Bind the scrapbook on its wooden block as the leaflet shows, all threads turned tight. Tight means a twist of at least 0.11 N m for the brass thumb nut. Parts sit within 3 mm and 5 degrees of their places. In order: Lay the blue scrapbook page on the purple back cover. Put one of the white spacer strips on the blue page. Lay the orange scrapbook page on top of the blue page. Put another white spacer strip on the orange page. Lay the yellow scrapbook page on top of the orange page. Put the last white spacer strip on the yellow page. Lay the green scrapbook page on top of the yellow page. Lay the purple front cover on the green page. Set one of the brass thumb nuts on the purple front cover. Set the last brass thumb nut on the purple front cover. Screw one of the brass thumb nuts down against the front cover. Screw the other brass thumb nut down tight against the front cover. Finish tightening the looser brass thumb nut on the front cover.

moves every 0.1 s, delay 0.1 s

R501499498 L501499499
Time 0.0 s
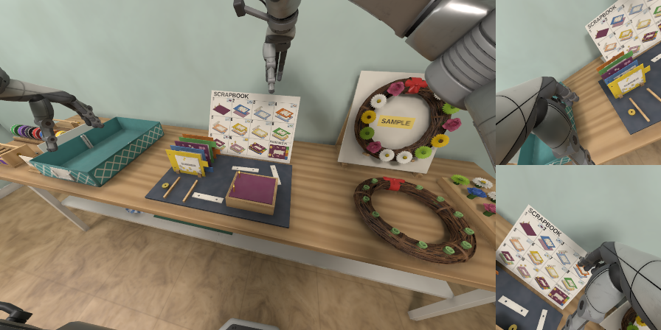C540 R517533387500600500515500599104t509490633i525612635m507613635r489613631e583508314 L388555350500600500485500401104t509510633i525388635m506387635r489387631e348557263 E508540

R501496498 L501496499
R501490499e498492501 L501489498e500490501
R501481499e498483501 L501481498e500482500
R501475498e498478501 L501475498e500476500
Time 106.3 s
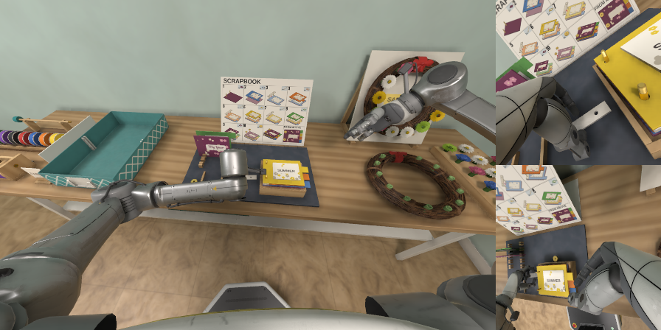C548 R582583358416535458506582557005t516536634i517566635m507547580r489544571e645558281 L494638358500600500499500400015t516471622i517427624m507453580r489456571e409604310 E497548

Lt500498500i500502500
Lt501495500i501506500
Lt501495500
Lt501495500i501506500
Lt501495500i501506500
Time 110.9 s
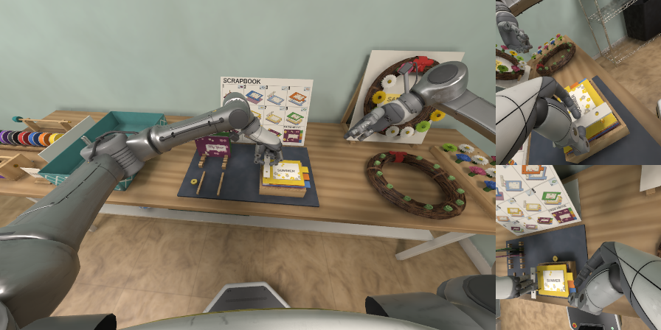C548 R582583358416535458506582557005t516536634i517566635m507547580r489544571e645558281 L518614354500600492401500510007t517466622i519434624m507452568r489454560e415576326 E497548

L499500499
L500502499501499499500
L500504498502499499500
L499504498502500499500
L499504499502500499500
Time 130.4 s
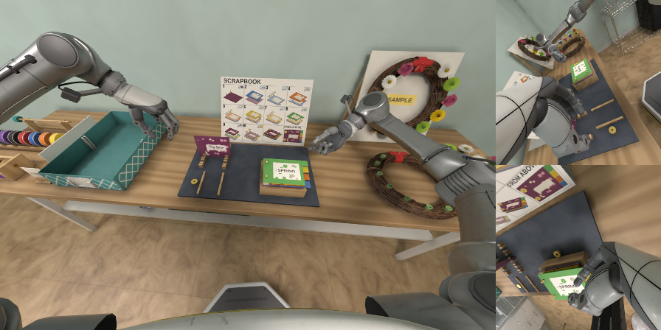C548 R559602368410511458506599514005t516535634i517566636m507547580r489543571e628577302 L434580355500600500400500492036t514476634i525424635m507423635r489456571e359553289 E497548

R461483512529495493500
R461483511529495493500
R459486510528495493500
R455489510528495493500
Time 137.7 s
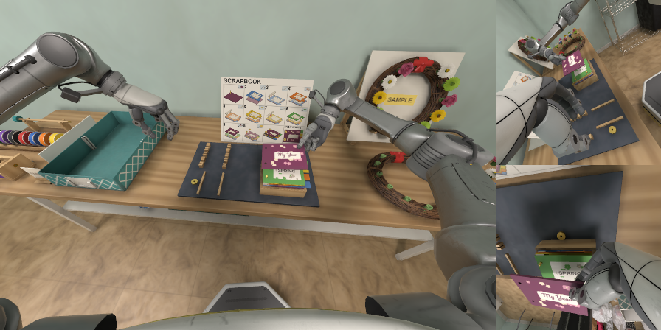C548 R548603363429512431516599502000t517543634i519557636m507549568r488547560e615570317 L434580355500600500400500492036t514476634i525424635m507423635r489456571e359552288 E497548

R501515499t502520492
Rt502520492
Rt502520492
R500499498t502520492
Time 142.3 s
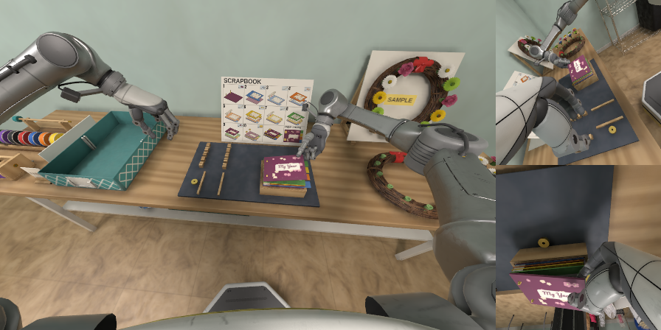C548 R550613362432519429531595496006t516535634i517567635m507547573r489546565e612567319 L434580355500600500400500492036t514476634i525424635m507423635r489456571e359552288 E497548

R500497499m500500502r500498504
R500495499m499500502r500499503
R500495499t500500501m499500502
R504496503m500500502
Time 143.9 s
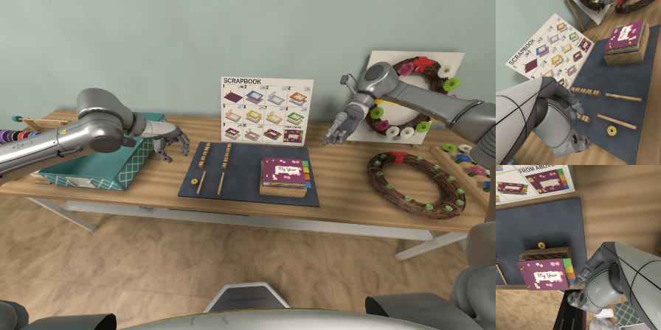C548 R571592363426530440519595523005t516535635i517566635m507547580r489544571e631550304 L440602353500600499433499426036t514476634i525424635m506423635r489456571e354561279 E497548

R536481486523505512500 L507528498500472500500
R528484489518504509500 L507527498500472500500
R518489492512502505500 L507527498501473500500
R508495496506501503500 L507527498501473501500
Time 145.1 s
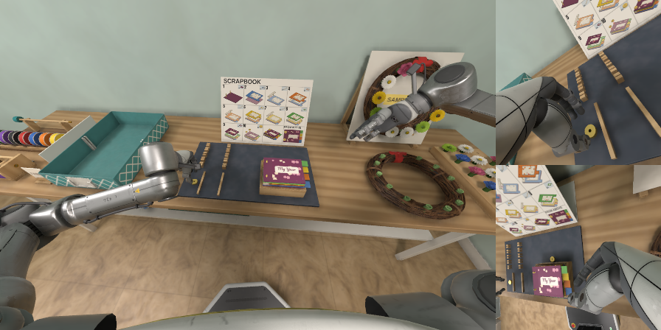C548 R588583358416535458505582557005t516535635i517566635m507547580r489544571e647545278 L446626352500600501508501400036t514476634i525424635m506423635r489456571e370595287 E497548

hold
hold
R498499498 L498500499
hold
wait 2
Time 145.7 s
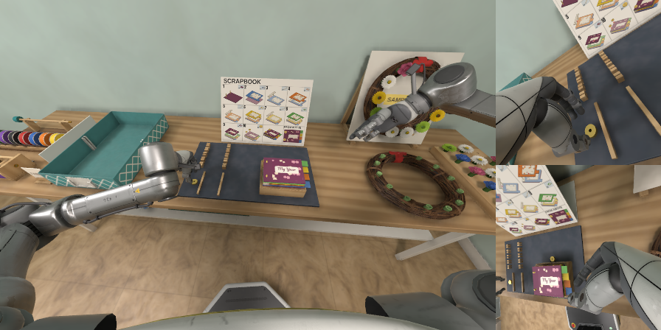C548 R587583358416535458505582557005t516535635i517566635m507547580r489544571e647545278 L446626352500600501507501400036t514476634i525424635m506423635r489456571e370595286 E497548

L499510499
L499520499
L499522499500500499500
R499498499 L499517499
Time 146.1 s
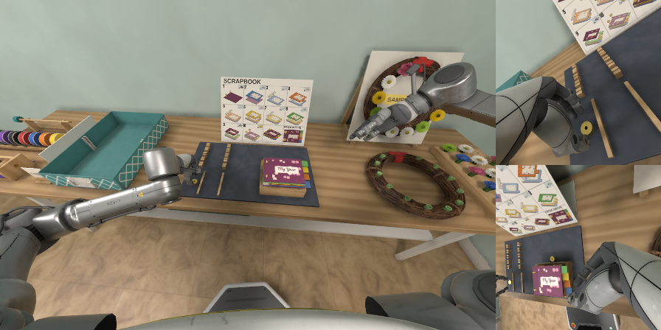C548 R587583358416535458505582557005t516535635i517566635m507547580r489544571e647545278 L446632352499600500507500400036t514476634i525424635m506423635r489456571e371597285 E497548

L500509499
L499503499
L499500499
hold
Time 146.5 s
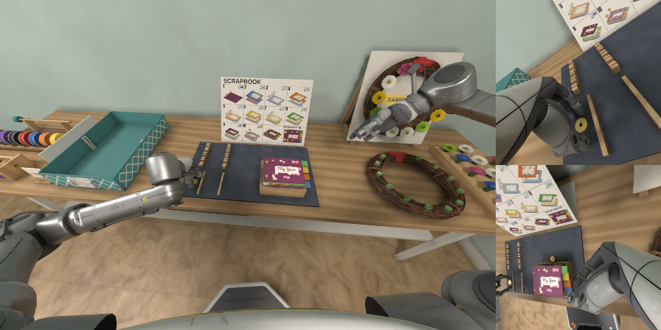C548 R587583358416535458505582557005t516535635i517566635m507547580r489544571e647545278 L446635352500600500507500400036t514476634i525424635m506423635r489456571e371599283 E497548

Lt500499500i500501500m500501500
Lt501496500i500504500m500504500
hold
Li500504500m500504500
Lt500497500i500504500m500504500
Li500504500m500504500
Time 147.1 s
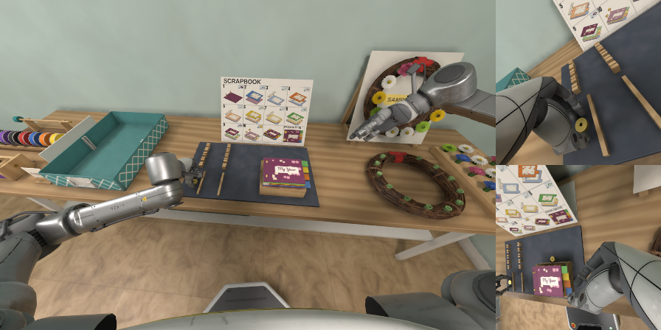C548 R587583358416535458505582557005t516535635i517566635m507547580r489544571e647545278 L446635352500600500507500400028t515472634i525428635m506427635r489456571e371599283 E497548

Lt500497500i500504500m500504500
Lt500497500i500504500m500504500
Lt500497500i500504500m500504500
Lt500502500i501500500m500505500
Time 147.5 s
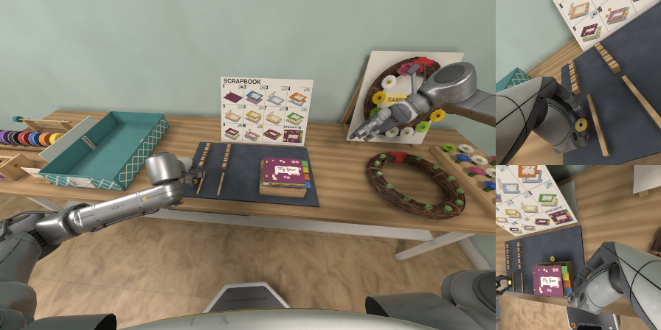C548 R587583358416535458505582557005t516535635i517566635m507547580r489544571e647545278 L446635352500600500507500400021t515469634i525432635m506432635r489456571e371599283 E497548

L499500499t500497499i500501499m500501499
L499501499t501492498i499503499m500501499r500500497
Lt501490498
L500501499t500494499i500502500r500500497
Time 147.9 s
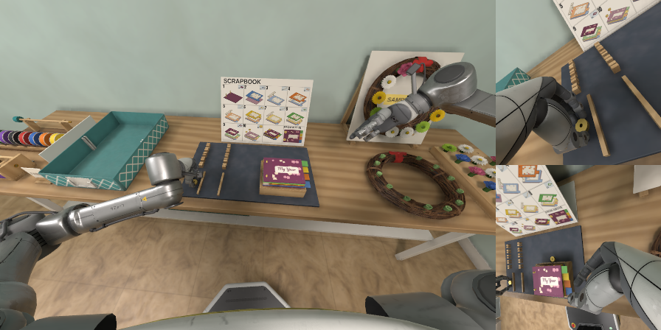C548 R587583358416535458505582557005t516535635i517566635m507547580r489544571e647545278 L446635352500600500507500400020t515469634i526434635m506433635r489456571e371599283 E497548

Lt500494499i500503499m500502499r500500497
L499501499t500493499i500504499m500503499r500500497
Lt500492498m500504499r500500497
Lt500491498i499505499r500499497
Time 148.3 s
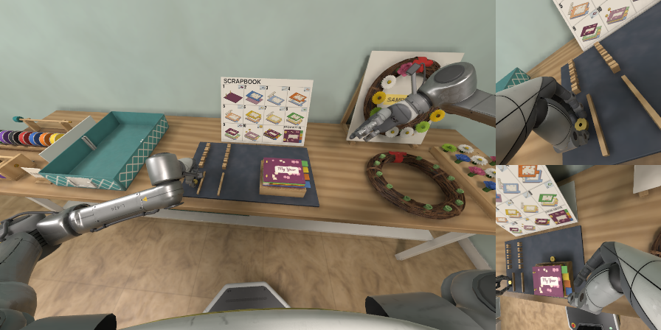C548 R587583358416535458505582557005t516535635i517566635m507547580r489544571e647545278 L446636352500600500507500400019t516468634i526434635m506433635r489456566e371599283 E497548

Lt500491497m500504498r500499497
Lt501490497i499506498m500506498r500499497
Lt500490497
L499498499t500490498r500499498
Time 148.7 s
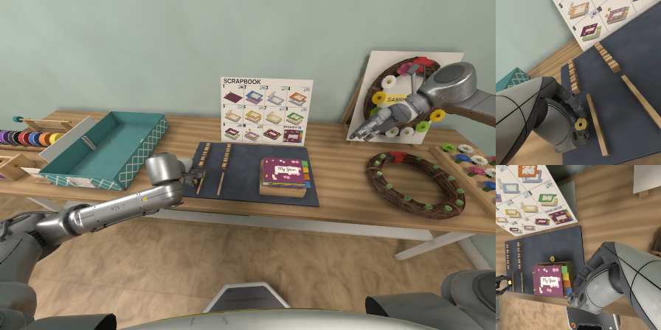C548 R587583358416535458505582557005t516535635i517566635m507547580r489544571e647545278 L446636352500600500507500400018t516468633i526434635m507433635r489455562e371599283 E497548

L499492499t500489498m500505499
L499483499t501489498r500499499
L499471499t501489497m500505498
L501461499t501489497
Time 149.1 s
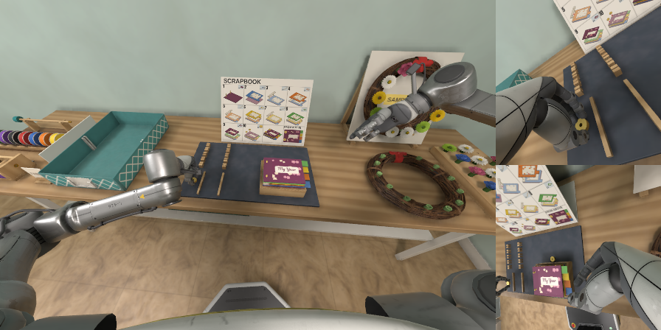C548 R587583358416535458505582557005t516535635i517566635m507547580r489544571e647545278 L446631352500600500507500400018t516468634i526435635m507433636r489454561e371598284 E497548

L510457501499505500500t501489497
L521460503499512500500t501489497
L535472505500520501500t501489497e513482529
L545485506500525500500t501489497
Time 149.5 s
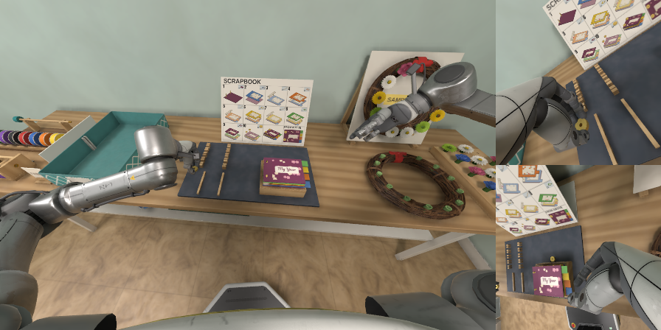C548 R587583358416535458505582557005t516535635i517566635m507547580r489544571e647545278 L453614353500600500495500400018t516468634i526435635m507434635r489454560e372590292 E497548

L549492507500528500500t501489497
L551494508500529499500t501489497
L551494507500528499500t501489497
L550494507500528499500t501489497
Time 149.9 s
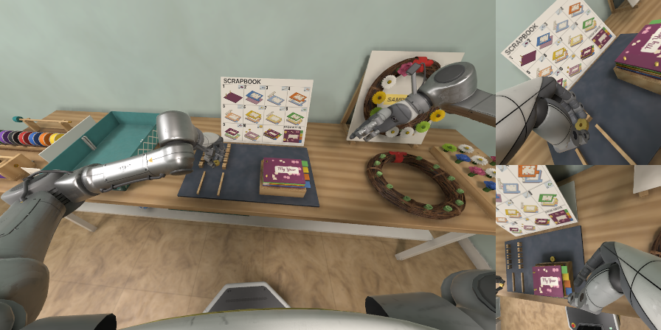C548 R587583358416535458505582557005t516535635i517566635m507547580r489544571e647545278 L474611356499600499456499410018t516468634i526435635m507434635r489454560e381586304 E497548

L550494507501528499500t501489497
L550493508501528499500
L550493508500528498500
L550494508500528498500
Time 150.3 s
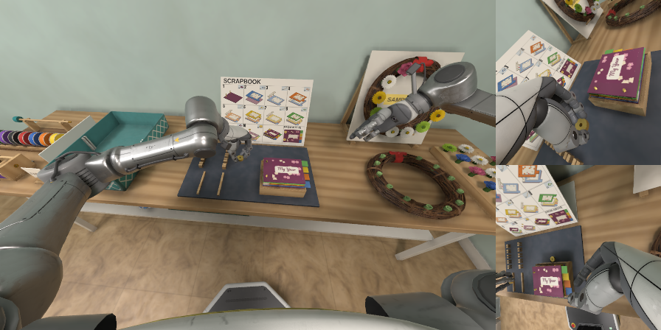C548 R587583358416535458505582557005t516535635i517566635m507547580r489544571e647545278 L496608359498600500423499436018t516468634i526435635m507434635r489454560e394582315 E497548

L550494507500528499500
L546495506500526499500
L532503504501518499500
L515512502501509499500
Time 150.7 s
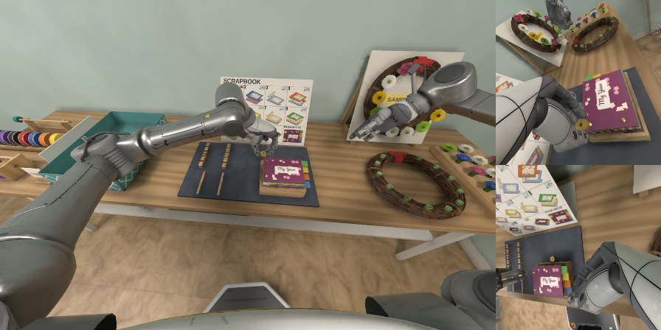C548 R587583358416535458505582557005t516535635i517566635m507547580r489544571e646545278 L516606362499600500405499470018t516468634i526435635m507433635r489454560e410575325 E497548

L504510501
hold
hold
hold
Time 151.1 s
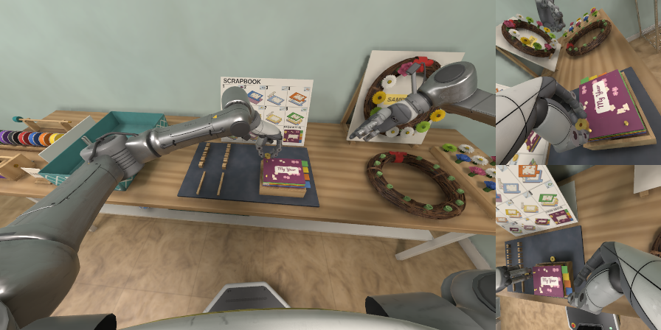C548 R587583358416535458505582557005t516535635i517566635m507547580r489544571e647545278 L519610363499600500403499475018t516468634i526435635m507434635r489454560e415577326 E497548

L499500499
L499501499
L499503499
L499504499
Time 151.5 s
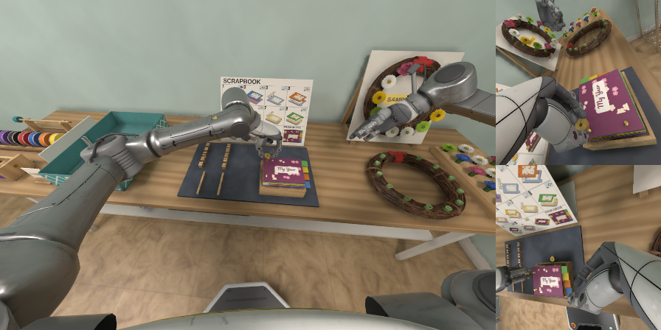C548 R587583358416535458505582557005t516535635i517566635m507547580r489544571e647545278 L519610363500600500403500475018t516468634i526435635m507434635r489454560e414577326 E497548

L499504499
L499504499
L499504499
L500503499
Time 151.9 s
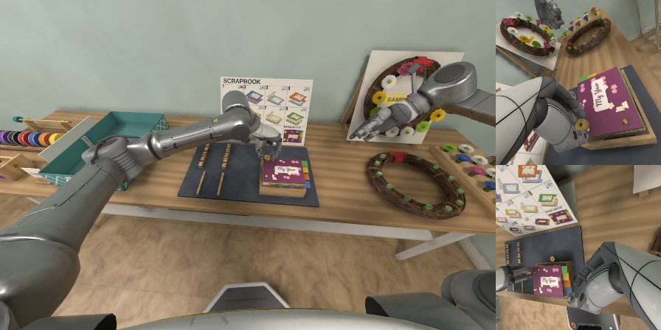C548 R587583358416535458505582557005t516535635i517566635m507547580r489544571e647545278 L519613363500600500403500475018t516468634i526435635m507434635r489454560e414578325 E497548

L500503499
L499504499
L499504499
L499504499
